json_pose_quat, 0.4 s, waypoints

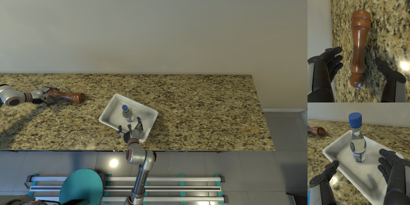R 484 -579 178, 78 25 -57, 31 -95 0, 100, tips 0 -60 145, 23 58 147, 0 58 147, -23 58 147. L 704 -22 106, 44 -42 -79, -84 12 -53, 82, tips 0 50 145, 23 -49 147, 0 -49 147, -23 -49 147. Base. Camera 267 -716 1020, 40 -1 -92, 0 -100 1
{"right": {"position": [0.484, -0.579, 0.178], "rotation": [0.072, -0.876, -0.137, -0.457], "gripper": 0.100, "thumb": [0.000, -0.060, 0.145], "index": [0.023, 0.058, 0.147], "middle": [0.000, 0.058, 0.147], "ring": [-0.023, 0.058, 0.147]}, "left": {"position": [0.704, -0.022, 0.106], "rotation": [0.046, -0.581, 0.748, -0.318], "gripper": 0.082, "thumb": [0.000, 0.050, 0.145], "index": [0.023, -0.049, 0.147], "middle": [0.000, -0.049, 0.147], "ring": [-0.023, -0.049, 0.147]}, "base": [0.000, 0.000, 0.000]}

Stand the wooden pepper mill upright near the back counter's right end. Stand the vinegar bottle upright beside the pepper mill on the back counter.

{"right": {"position": [0.502, -0.573, 0.161], "gripper": 0.091, "thumb": [0.000, -0.054, 0.145], "index": [0.023, 0.053, 0.147], "middle": [0.000, 0.053, 0.147], "ring": [-0.023, 0.053, 0.147]}, "left": {"position": [0.712, -0.029, 0.091], "rotation": [0.046, -0.581, 0.747, -0.318], "gripper": 0.073, "thumb": [0.000, 0.044, 0.145], "index": [0.023, -0.044, 0.147], "middle": [0.000, -0.044, 0.147], "ring": [-0.023, -0.044, 0.147]}}
